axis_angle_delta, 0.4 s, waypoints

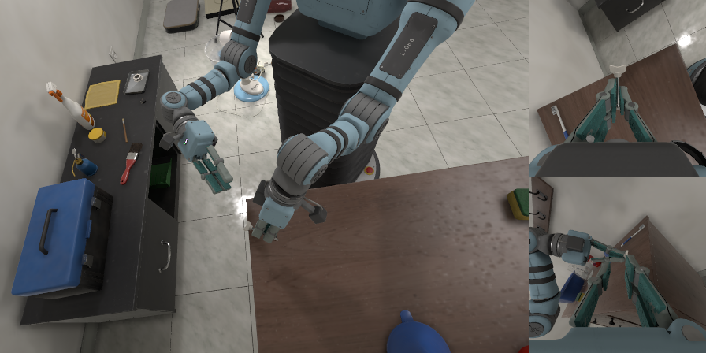R 548 14 135, 30 94 -17, 54 -31 -78, 24. L 575 150 93, 38 -16 -91, -88 -35 -30, 4. Camera 663 315 661, -29 -38 -88, -62 77 -13

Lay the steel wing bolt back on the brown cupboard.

right position: -0.1 -0.4 0.0; rotation: 0.63 -0.06 0.78 0.4
left position: -1.8 -0.5 -3.8; rotation: 0.09 0.64 0.76 28.5; gripper: 0.0
